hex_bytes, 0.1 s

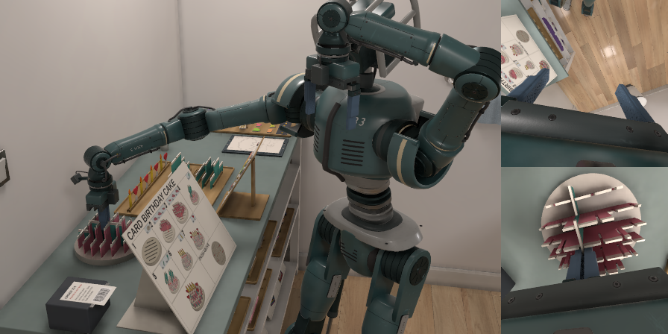R -427 917 1606, 0 100 0, 20 0 98, 2. L 162 461 1260, 0 100 0, 62 0 -79, 110. Base. Camera 1001, 0 42 91, 100 1 0

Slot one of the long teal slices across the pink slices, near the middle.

800800800800800800E0D800800800800800800000800800800
